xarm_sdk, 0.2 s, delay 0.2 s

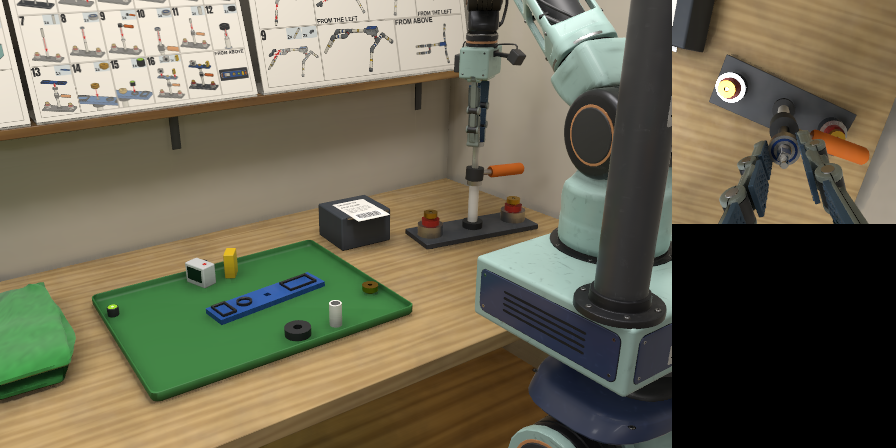R 568 -275 222, 0 0 -100, 49 -87 0, 29. Base. Camera -451 705 568, 79 -49 -36, -53 -85 -2
arm.set_servo_cartesian([568.0, -275.5, 222.2, -179.9, -0.2, 29.1])
arm.set_gripper_position(177)
base.move(0.0, 0.0, 0.0)

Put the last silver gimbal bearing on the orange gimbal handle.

arm.set_servo_cartesian([567.1, -275.2, 178.8, -179.9, -0.2, 29.1])
arm.set_gripper_position(120)
